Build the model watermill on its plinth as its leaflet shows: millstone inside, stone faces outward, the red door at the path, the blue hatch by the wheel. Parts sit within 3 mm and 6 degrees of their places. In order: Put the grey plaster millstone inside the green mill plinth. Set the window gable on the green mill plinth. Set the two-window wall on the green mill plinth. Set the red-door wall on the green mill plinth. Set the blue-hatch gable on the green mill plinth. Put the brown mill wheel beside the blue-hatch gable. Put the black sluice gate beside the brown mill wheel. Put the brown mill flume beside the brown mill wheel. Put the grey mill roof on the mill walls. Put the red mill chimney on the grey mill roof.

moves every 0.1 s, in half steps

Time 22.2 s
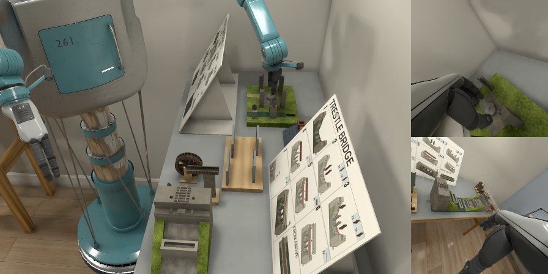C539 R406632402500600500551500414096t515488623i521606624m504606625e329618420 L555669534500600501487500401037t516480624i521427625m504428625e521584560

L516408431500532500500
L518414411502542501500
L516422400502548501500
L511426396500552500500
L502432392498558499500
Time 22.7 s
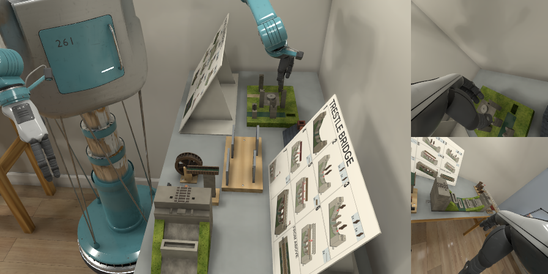C539 R406632402500600500551500414096t515488623i521606624m504606625e329618420 L558648510500600501448501415036t516479624i521428625m504428625e523582555

L488440388500562500500
L472452386500564500500
L459462388500566500500e508506454
L447468390498564499500e506504451
L438470393498558499500e505506449
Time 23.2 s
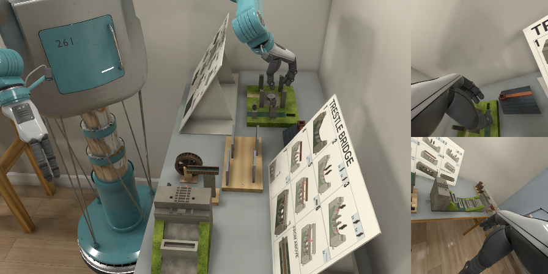C539 R406632402500600500551500414096t515488623i521606624m504606625e329618420 L548636480501600501409501458036t516479624i521428625m504428625e525584544

L428472397498552499500
L424474402500548500500
L422476407499544502500
L425478412499540502500
L435482426499534502500
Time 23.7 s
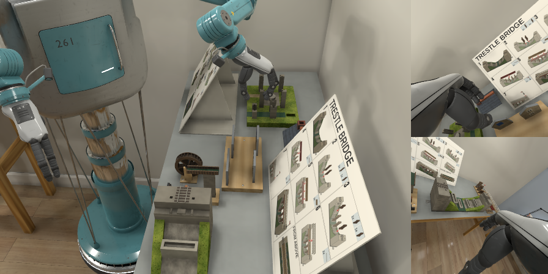C539 R406632402500600500551500414096t515488623i521606624m504606625e329618419 L528630456501600500400501498036t516479624i521428625m504428625e524587526

L450488444500526500500e493498453
L473492469498514499500
L491498490
hold
hold
hold
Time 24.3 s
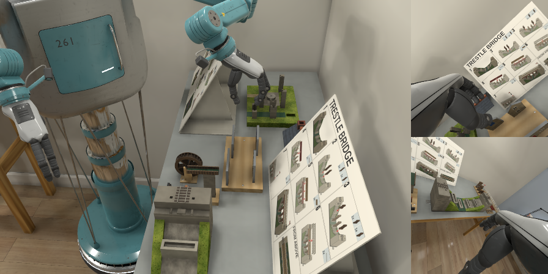C539 R406632402500600500551500414096t515488623i521606624m504606625e329618420 L523629450501600500400501507036t516479624i521428625m504428625e523587520

B503497504
B512489515
B523479529
B533471541
B539466547
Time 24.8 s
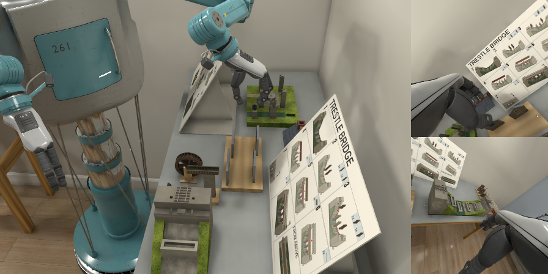C539 R413632392500600500558500419096t515488623i521606624m504606625e335618403 L525628449501600500400501499036t516479624i521428625m504428625e520587519

B540466548
B535470543
B526477533
B515486520
hold
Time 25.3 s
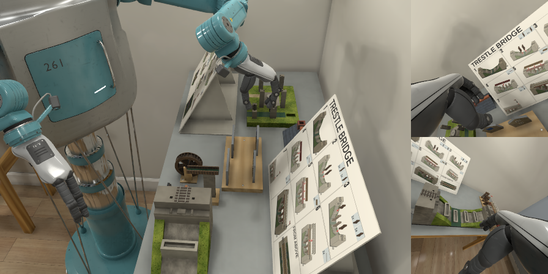C539 R427632373500600501569501428096t515488623i521606624m504606625e348618373 L530629445501600500401501484036t516479624i521428625m504428625e515587514

hold
hold
hold
hold
hold
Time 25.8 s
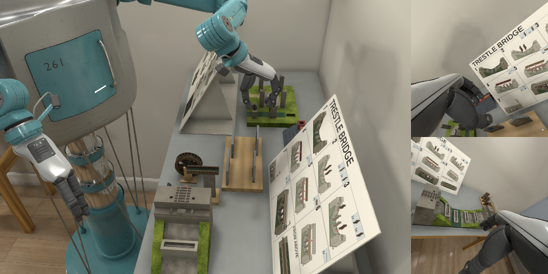C539 R427632374500600500569500428096t515488623i521606624m504606625e348618374 L530629446501600500401501484036t516479624i521428625m504428625e515587515

hold
E498500
E483503
E455510
E423519
